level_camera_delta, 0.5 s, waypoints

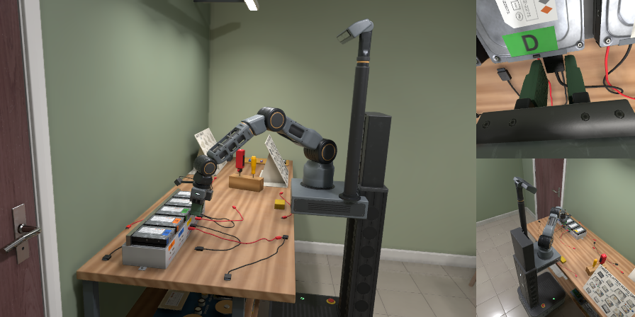R -148 498 1365, -17 99 1, 14 1 99, 25. Base. Camera 598, 1 20 98, 100 -3 0

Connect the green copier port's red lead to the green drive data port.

R517464501500500501503 B500500500
